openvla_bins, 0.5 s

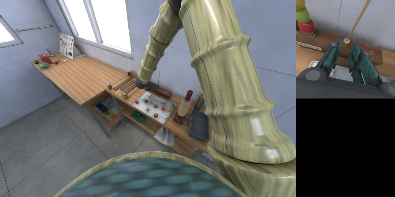R 62 -104 864, 45 1 89, 81 41 -42, 26. Head -6 46. Camera 641, 0 -70 -72

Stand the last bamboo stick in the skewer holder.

110 146 102 81 117 98 59 128 128
